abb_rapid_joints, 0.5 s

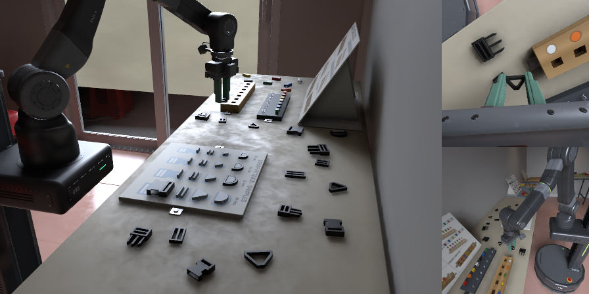R joints -54 43 80 0 57 80, 426 396 67, 0 0 -100, 43 90 0, 28. Torso joints 395. Base. Camera 737 -823 457, -23 88 -41, 97 25 0
MoveAbsJ [-54.2,42.7,79.7,-0.1,57.3,79.5], vmax, fine, tool0;
g_MoveTo 28.3;
Set_torso [395.4];
Set_base [0.0,0.0,0.0];

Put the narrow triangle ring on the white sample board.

MoveAbsJ [-40.2,36.6,91.1,-0.1,52.1,52.4], vmax, fine, tool0;
g_MoveTo 17.3;
